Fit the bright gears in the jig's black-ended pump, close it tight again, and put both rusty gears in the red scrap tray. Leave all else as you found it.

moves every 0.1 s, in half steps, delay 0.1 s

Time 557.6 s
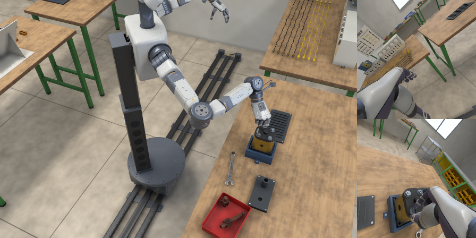C546 R596792521501600501529500404004t514534624i516560625m506545563r489543556l478541551e517749497 L563784767500600500408500539096t515510623i521397625m504396626r487396622l471397603e467752754

R500502503500554503500e546470523
R500500503500548503500e543438515
R499500501500544503500t504511497i502489497e536438513
Rt501504499i501496499
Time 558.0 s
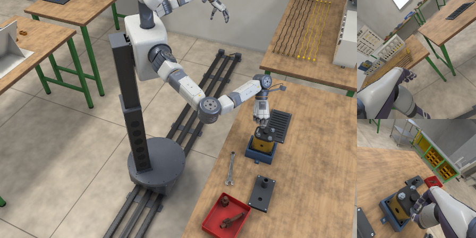C546 R596792521501600500496500400004t514534624i516561625m506545563r489543556l478541551e527746503 L563784767500600500408500539096t515510623i521397625m504396626r487396622l471397603e467752754

R500500500500498500500t499499500i500501500e502474496
R500502500500458500500t499497500i499502500
R499500499500424500500t500496500i500503500
R499500499500396500500t500497500
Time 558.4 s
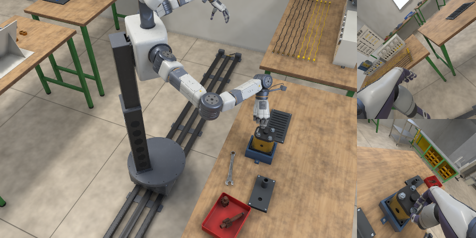C546 R596792521500600500495500400007t514533624i515564625m506545563r489543556l478541551e528740502 L563784767500600500408500539096t515510623i521397625m504396626r487396622l471397603e467752754

R499498499500380500500
R499498499500374500500t500497500i499500500m500498503r500498504l500500503
R499498499500374500500t501498500m500500506l500499503
R500498500501382499500t501498500m500499505r500498506l501498506
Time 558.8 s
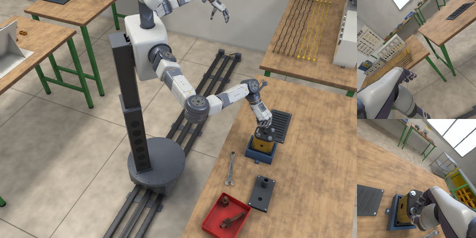C546 R596792521499600499573500432011t514529624i515566625m506544565r490542558l478541553e512733492 L563784767500600500408500539096t515510623i521397625m504396626r487396622l471397603e467752754

R500498500501392499500m500500503r500500504l501499503
R501500499501402499500i501500500m500498504r500500504l500500503
R501498499501412499500i501500500m500499504l500500502
R503498497501422499500i499500500r500500502
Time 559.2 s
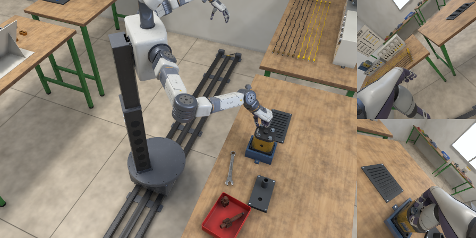C546 R596792521499600499600501497011t515528624i515566625m506542570r490541563l478540557e499726487 L563784767500600500408500539096t515510623i521397625m504396626r487396622l471397603e467752754

R503498497501424499500i499500500m500500502r500500502
R503498497501424499500m500501502l501500501
R503498500501422499500r500499501
R501498501501424499500
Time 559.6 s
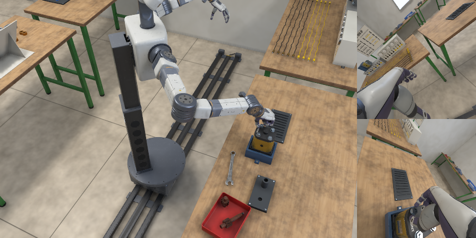C546 R596792521499600499591501542012t515528624i515566625m506542573r490541565l478540559e499726487 L563784767500600500408500539096t515510623i521397625m504396626r487396622l471397603e467752754

R501500501500414500500m500501501l500499501
R501500501500402500500
R501500501500398500500t500504500i500494500
R501502501501408501500e575530537
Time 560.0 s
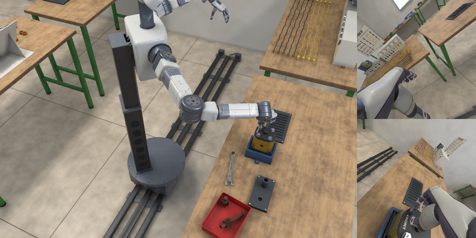C546 R596792521500600500545500589012t515528624i515566626m506543574r490540566l478539560e507731490 L563784767500600500408500539096t515510623i521397625m504396626r487396622l471397603e467752754

R501502501501428501500t500504500i501494500
R501500501500452500500t500504500
R499500501499474501500t501503499i501496498l501500499
Rt500508498i501491497m500500497r500501498l501501498
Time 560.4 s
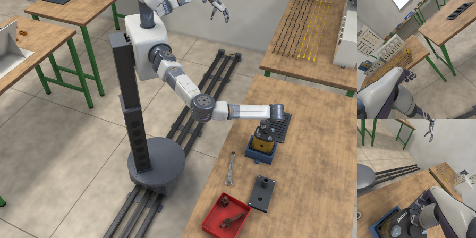C546 R597792521501600501503499600006t515531625i516560626m506544574r490540566l478539560e519735496 L563784767500600500408500539096t515510623i521397625m504396626r487396622l471397603e467752754

R499500499499512501500t501513496i502487495r500500497l501500497
R499500499500540500500t501514496m500500497r500500497l501500497
R499500499499568499500t501514496i502488496m500500497r500500497l501500497
R499500499499594499500m500500497r500500497
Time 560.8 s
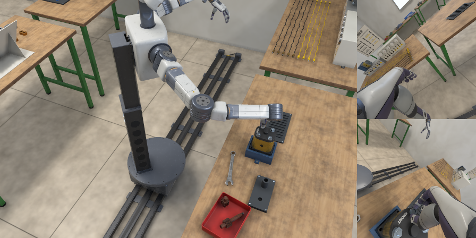C546 R596792521500600500517500598005t514531624i516558625m507544571r490540563l479539557e517735495 L563784767500600500408500539096t515510623i521397625m504396626r487396622l471397603e467752754

R497500497500606500500m500500497r500500497l500500498
R499500499501600499500t503514496m500500497r500501497l500500498
R499500499501586499500
R499500499501580499500t504513496i502486495m500500497r500501497l500501498
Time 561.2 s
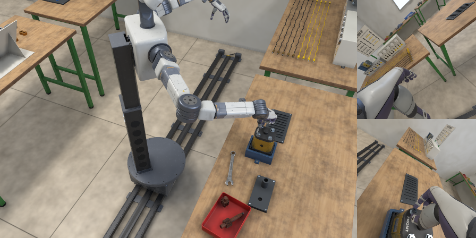C546 R596792521500600500574500567004t513532624i516559625m507544567r490540559l479539554e503728488 L563784767500600500408500539096t515510623i521397625m504396626r487396622l471397603e467752754

R497500500500576500500e475490490
R497500500500574500500m500500497r500501498
R497500500500574500500t504512496m500501498l500501499
R497502500499578501500
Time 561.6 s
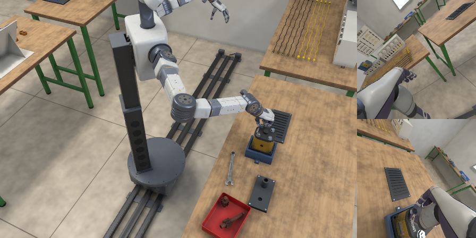C546 R596792521500600501598500522004t514533624i516559625m507544564r490541557l478540552e498726487 L563784767500600500408500539096t515510623i521397625m504396626r487396622l471397603e467752754

R499500501497584500500i502486495r500501499l500501499
R499500501499592499500
R499500501499602499500
R499500501499614501500
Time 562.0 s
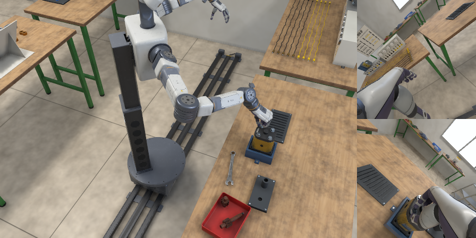C546 R596792521500600501593500464004t514533624i516560625m507545563r490542556l478542551e501727488 L563784767500600500408500539096t515510623i521397625m504396626r487396622l471397603e467752754

R500500503499626501500
R500500503499628501500e601546554
R498500504499628501500
R498500504499628501500i502487496m500500499
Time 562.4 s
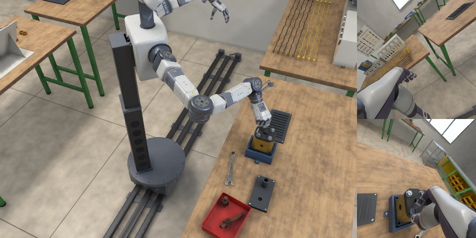C546 R596792521501600501536501407005t515533624i516559625m507545563r490542556l478542551e516736494 L563784767500600500408500539096t515510623i521397625m504396626r487396622l471397603e467752754

R500500506499594501500t501506498i501494498
R500500506497540503500t500499500i500501500m500500501
R500500503499480501500t500497500i500502500m500500501
R499500501500436500500t501495500i500503499
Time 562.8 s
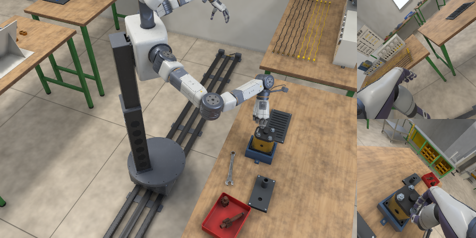C546 R596792521500600500488500401006t515532624i515562626m507545563r490542556l478542551e529741503 L563784767500600500408500539096t515510623i521397625m504396626r487396622l471397603e467752754

R499500499500404500500t500497500i500501499
R499500499500384500500
R499500499500374500500
R500498500500372500500
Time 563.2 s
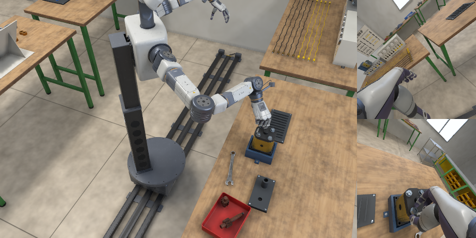C546 R596792521500600500552500414011t515529624i515564625m507545564r490542556l478542551e518736495 L563784767500600500408500539096t515510623i521397625m504396626r487396622l471397603e467752754

R500498500500380500500i500501500m500500501r500500501l500500501
R500498500501390499500m500501503r500500503l500499504
R500498500501400499500t500499501m500499506r500499504l500499503
R501500499501410499500r500499502
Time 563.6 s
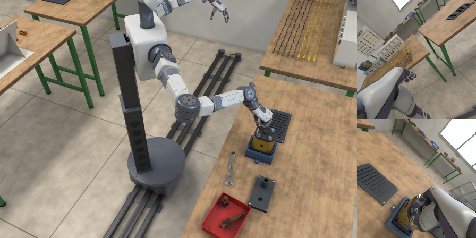C546 R596792521499600499595501469012t515528624i515565625m507545565r490542557l478541552e502728488 L563784767500600500408500539096t515510623i521397625m504396626r487396622l471397603e467752754

R502500496501420499500m500498504r500500502l500500502
R502500496501424499500i499500501m499499503r500500502
R503498497501426499500m499499503
R503498500501424499500m500500502r500500502l501500502
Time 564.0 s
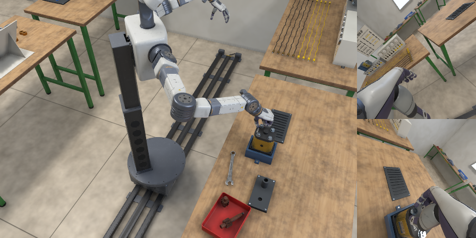C546 R596792521500600499597501526012t515527625i515566625m507543571r490542561l478541555e498725487 L563784767500600500408500539096t515510623i521397625m504396626r487396622l471397603e467752754

R503498500501422499500m500500502
R503500500501418501500m500501502r500500502
R501502501501406501500r499500502l500500501
R501500501500398500500t500506500i501493500r500499503l500499502
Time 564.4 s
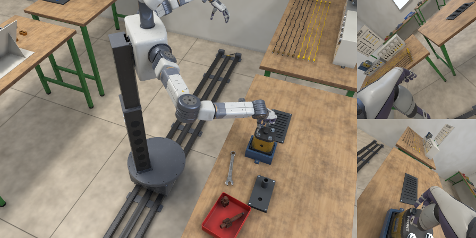C546 R596792521500600500570500571012t515527625i515566626m506543573r490542563l478541557e503728488 L563784767500600500408500539096t515510623i521397625m504396626r487396622l471397603e467752754

R501500501500402500500e576532536
R501500501500420500500t500506500
R500500500500446500500t501503499i501495498
R497500500499466501500t501509497i501490497m500500498r500500498l501500499
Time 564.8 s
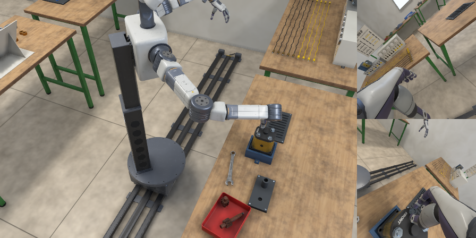C546 R597792521501600501510499600006t515531625i516561626m506544574r490541566l478539559e516734494 L563784767500600500408500539096t515510623i521397625m504396626r487396622l471397603e467752754

R497500500t501513495i502488495m500500497r500500497l501500497
Rt500514495i502486495m500500497
Rm500500497r500500497l501500498
Rm500500497r500500497l500500498
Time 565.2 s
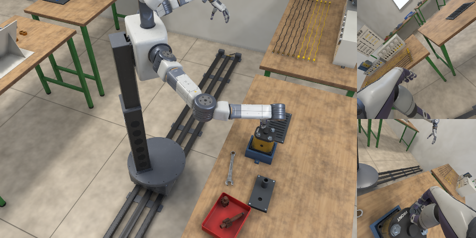C546 R596792521500600500500500600004t515532624i516559625m506544571r490541563l479540556e520736497 L563784767500600500408500539096t515510623i521397625m504396626r487396622l471397603e467752754

Rt501514496m500500497l500500498
Rm500500497r500500497l500500498
hold
Rm500500497r499501497l500501498
hold
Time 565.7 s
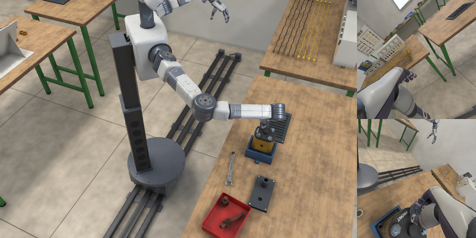C546 R596792521500600500500500600004t515532624i516559625m506544567r491540559l479540554e520736497 L563784767500600500408500539096t515510623i521397625m504396626r487396622l471397603e467752754

Rm500500497l500501498
hold
Rm500501498r500501499l500501499
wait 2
R497498500500504500500
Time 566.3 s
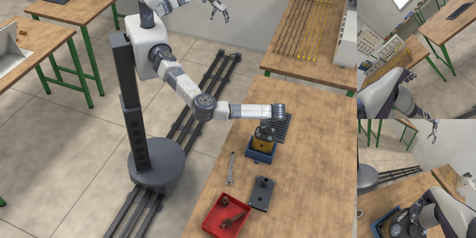C546 R596792521500600500500500600005t515532624i516559625m507545563r490542556l478542551e520736497 L563784767500600500408500539096t515510623i521397625m504396626r487396622l471397603e467752754

R499498499500520500500
R499498499500546500500
R499498499500574500500
R497498497499598499500
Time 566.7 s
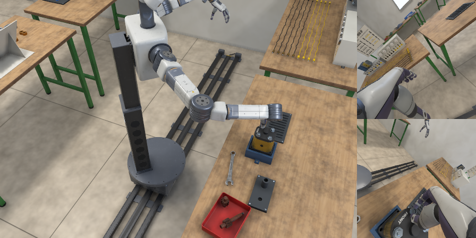C546 R596792521500600500514500599005t514532624i516559625m507545563r490542556l478542551e517735495 L563784767500600500408500539096t515510623i521397625m504396626r487396622l471397603e467752754

R499500499499606499500
R497498500501596499500
R497498500501586499500
R499500499501580499500
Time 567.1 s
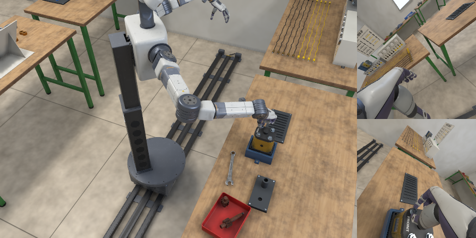C546 R596792521499600500576501565004t513533624i516560626m507545563r490542556l478542551e503728488 L563784767500600500408500539096t515510623i521397625m504396626r487396622l471397603e467752754

R497500500499576499500t504513496r500501499
R497500500499574499500
R497500500500574500500
R497500500500578500500
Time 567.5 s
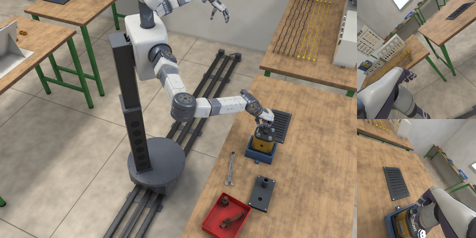C546 R596792521500600500597500525004t513533624i515560626m507545563r490543556l478542551e498725487 L563784767500600500408500539096t515510623i521397625m504396626r487396622l471397603e467752754

R497500500500586500500
R499500501499594499500
R499500501499606499500
R499500501499618501500
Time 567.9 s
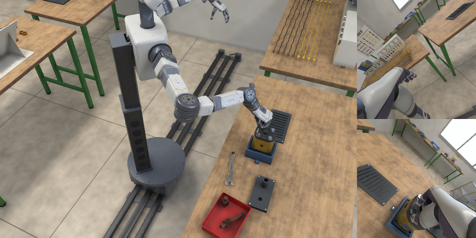C546 R596792521500600501592500461004t514533624i515560626m507545563r490543556l478542551e501727488 L563784767500600500408500539096t515510623i521397625m504396626r487396622l471397603e467752754

R499500501499626501500e594552544
R500500503499630501500
R500498503499628501500
R498500504499624501500t503511497i502488496
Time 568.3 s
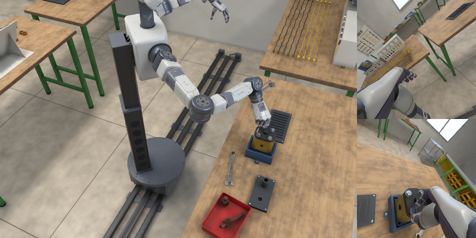C546 R596792521501600501542500409004t515533624i516560626m507545563r490543556l478542551e517736495 L563784767500600500408500539096t515510623i521397625m504396626r487396622l471397603e467752754

R498498504499584501500t502505499i501495499e559522546
R500498503497528503500t500499500i500501500
R499498501499468501500t500497500i500502500
R499500501500428500500t500495500i499504500
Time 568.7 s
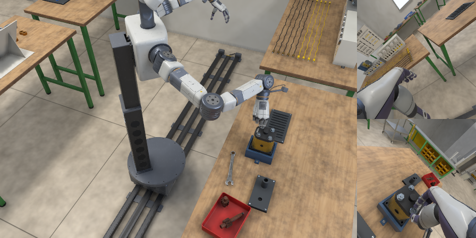C546 R596792521500600500489500401007t515532624i516562626m507545563r490543556l478542551e528741503 L563784767500600500408500539096t515510623i521397625m504396626r487396622l471397603e467752754

R499500499500400500500t500496500
R499500499500384500500t500498500
R499500499500374500500i500502500m500500501r500500501l500500501
R499500499500372500500i500501499m500498504r500499504l501498503
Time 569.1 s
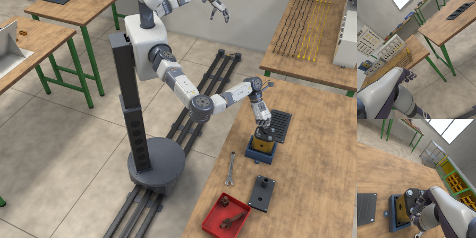C546 R596792521500600500555500417012t514528624i515565626m507545563r490543556l478542551e517736495 L563784767500600500408500539096t515510623i521397625m504396626r487396622l471397603e467752754

R500498500500382500500m500497505l501497504
R500498500501394499500m500500505r500498506l500499503
R501500499503402500500m500500503r500500504l500500502
R501500499503412500500m500500502r500500503l500500502
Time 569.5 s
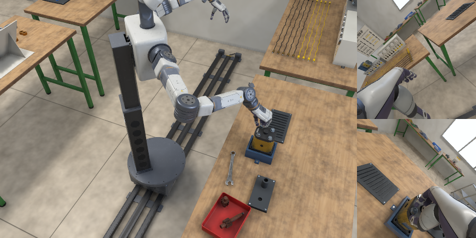C546 R596792521499600499598500480012t514528624i515566625m507543568r490541562l478540555e501727488 L563784767500600500408500539096t515510623i521397625m504396626r487396622l471397603e467752754

R503500497501420499500m500500502r500500502
R503498497501426499500m500500502r500500502l500500502
R503498497501426499500m500500502r500500502
R503498500501424499500m499500502l501500502
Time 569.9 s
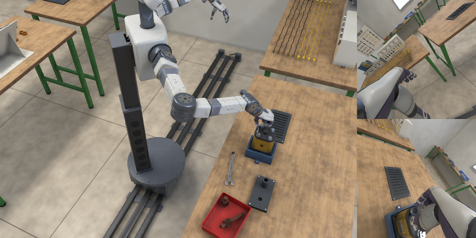C546 R596792521499600499594501534012t514528624i515566625m507543571r490541565l478539557e498725487 L563784767500600500408500539096t515510623i521397625m504396626r487396622l471397603e467752754

R501500501501424499500m499500502r500499501
R501500501500418500500m500500502
R500500500500404500500l500500501
R501500501500398500500t500504500i500496500m500501502
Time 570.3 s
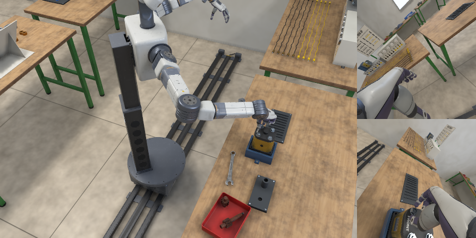C546 R596792521500600499569501572012t514528624i515566625m506543573r490540566l479539559e503728488 L563784767500600500408500539096t515510623i521397625m504396626r487396622l471397603e467752754

R501500501501406501500e576532536
R501502501501422501500t500504500i500496500
R500500500500446500500t500499500i500496500
R499502501499468501500i500496500
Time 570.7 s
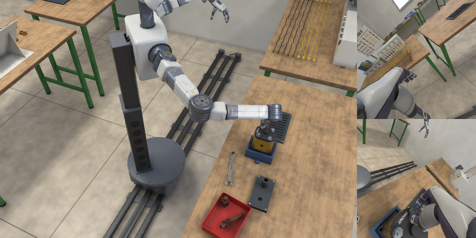C546 R596792521500600501509499600007t515531624i515562625m506544574r490540566l479539560e516734494 L563784767500600500408500539096t515510623i521397625m504396626r487396622l471397603e467752754

R497500500499490501500t500503499i500498499m500500499
R499500499499508501500t501510498i501494498m500500497r500500498l500500498
R499500499499534501500t502515496i502490496r500500497
R500500500500562500500i502488496m500500497r500500497l501500497
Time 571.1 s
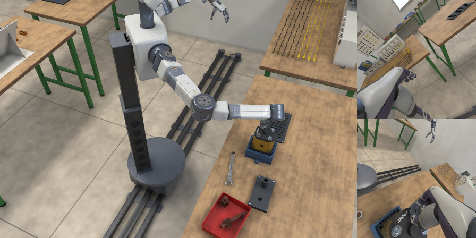C546 R596792521500600500505500600005t514532624i516560625m506544573r490540565l478539559e519736496 L563784767500600500408500539096t515510623i521397625m504396626r487396622l471397603e467752754

R499500499499590499500t502513496i502488496m500500497r500500497
R499500499499604499500m500500497r500500497l501501498
R499500499500602500500m500500497r500500497l501501498
R499500499501586499500m500500497r500500497l500500498
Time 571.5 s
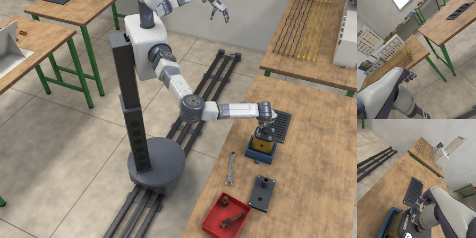C546 R596792521500600499561501579004t514533624i516560625m506544569r490540561l479540556e507730490 L563784767500600500408500539096t515510623i521397625m504396626r487396622l471397603e467752754

R499500499501578499500m500500497l500500498
R497500500499574499500t504512497m500500497r500501497l500500498
R497500500499574499500
R497500500500574500500m500500497l500501498e494500497
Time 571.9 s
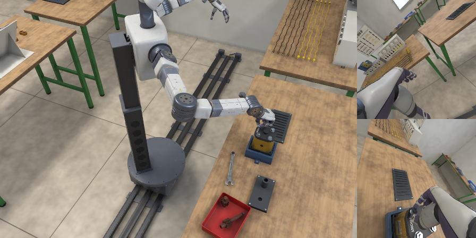C546 R596792521500600500593500537004t514533624i516560625m507544565r490541558l479540553e499725487 L563784767500600500408500539096t515510623i521397625m504396626r487396622l471397603e467752754

R497500500500574500500
R499500501500582500500m500501498r499501499
R499500501497590500500
R499500501497600500500
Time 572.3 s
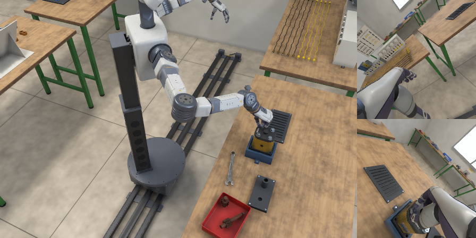C546 R596792521500600501600500493004t514534624i516561625m507544563r490541557l478541551e498726487 L563784767500600500408500539096t515510623i521397625m504396626r487396622l471397603e467752754

R500500500499612501500r500502499l500501499
R500500500500622500500
R499500501499628501500
R499500501497630503500e598550559
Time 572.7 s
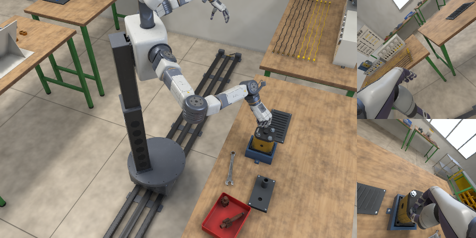C546 R596792521501600502561501421004t515534624i516561625m507545562r490543556l478542550e510732491 L563784767500600500408500539096t515510623i521397625m504396626r487396622l471397603e467752754

R500500503497630503500
R500500503497608503500t502507498i501492497
R499500501497556503500t500501500i500499500
R499500501499498501500t500498500i500502500e503494500
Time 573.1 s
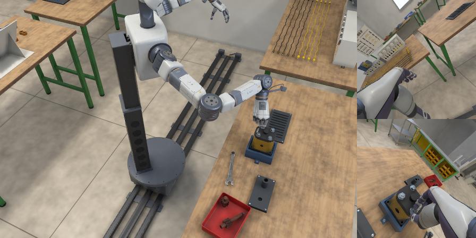C546 R596792521501600500493501400004t515534624i516561625m507545562r490543556l478542550e527741502 L563784767500600500408500539096t515510623i521397625m504396626r487396622l471397603e467752754

R497500500499446501500t500496500i500503500
R499500499500414500500i500503500
R499500499500390500500
R499500499500378500500t501498500m500500501r500499501l500500501
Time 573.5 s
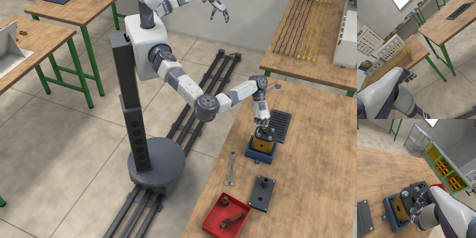C546 R596792521500600500526500403010t515530624i516565625m507545562r490543556l478542550e523739499 L563784767500600500408500539096t515510623i521397625m504396626r487396622l471397603e467752754

R499498499500372500500t500498500m500499505r500498503l501498502
R500498500500376500500i499501500m500499506r500497504l501498505
R500498500501386499500t500499500m500500506r500499506l500499503
R501498499501394499500m500501504r500499504l500499506
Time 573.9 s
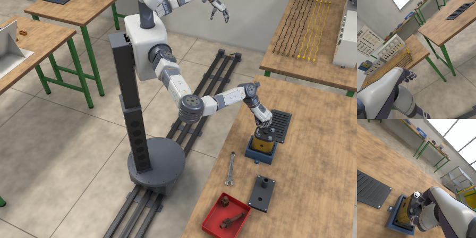C546 R596793521499600499584500446012t515528624i516565625m507544567r490541558l479540553e506730489 L563784767500600500408500539096t515510623i521397625m504396626r487396622l471397603e467752754

R501500499501406499500m500501503
R503500497501416499500r500500502l501499503
R501500499501424499500m500500502r500500502l501500501
R503498497501426499500r500500502
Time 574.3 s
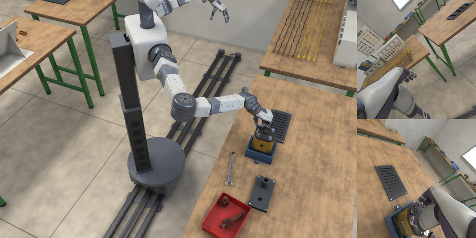C546 R596793521499600499599501516013t515528624i515566625m507545571r490540563l479539559e498725487 L563784767500600500408500539096t515510623i521397625m504396626r487396622l471397603e467752754

R503498497501426499500r500500502l500500501
R503498500501424499500m499499501r500500502
R503500500500424500500
R501500501500412500500m500499501
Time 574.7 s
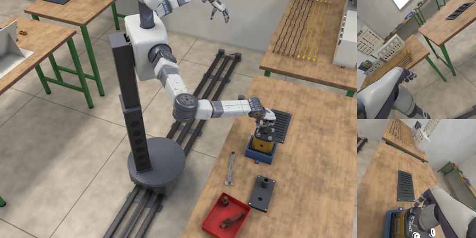C546 R596792521500600500579500562012t515528624i515566625m506544573r490540566l479539560e500726487 L563784767500600500408500539096t515510623i521397625m504396626r487396622l471397603e467752754

R501500501500398500500i500499500m500500501
R501500501501400501500t500504500i500495500m500500501
R501502501501412501500e572528537
R500500500500436500500t500504500i500495500
